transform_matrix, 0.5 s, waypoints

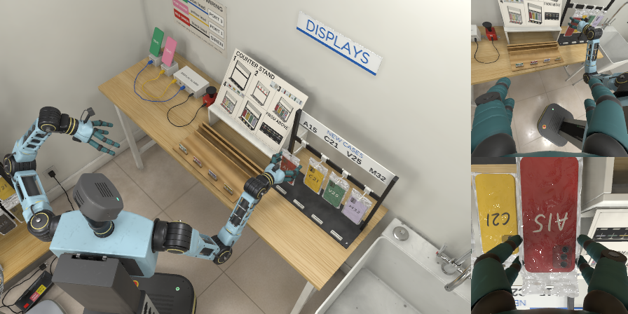R 474 -631 216, 74 -62 -25, 64 77 0, 80, tips 19 -48 131, 19 49 131, -19 48 131, -19 -48 132. L 383 53 426, 22 -71 -67, -85 -48 23, 112, tips 19 66 131, 19 -66 131, -19 -66 131, -19 66 131. Base. Camera -443 -476 1587, 56 4 -83, 9 -100 1
right matrix: -0.195 0.641 0.743 0.474 0.163 0.768 -0.620 -0.631 -0.967 0.000 -0.254 0.216; gripper: 0.080; thumb: 0.019 -0.048 0.131; index: 0.019 0.049 0.131; middle: -0.019 0.048 0.131; ring: -0.019 -0.048 0.132
left matrix: 0.482 -0.849 0.217 0.383 -0.522 -0.477 -0.707 0.053 0.704 0.228 -0.673 0.426; gripper: 0.112; thumb: 0.019 0.066 0.131; index: 0.019 -0.066 0.131; middle: -0.019 -0.066 0.131; ring: -0.019 0.066 0.131
base: 0.000 0.000 0.000

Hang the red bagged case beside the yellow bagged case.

right matrix: -0.208 0.641 0.739 0.492 0.164 0.768 -0.619 -0.647 -0.964 -0.007 -0.265 0.215; gripper: 0.066; thumb: 0.018 -0.035 0.131; index: 0.019 0.029 0.131; middle: -0.019 0.029 0.131; ring: -0.019 -0.031 0.132
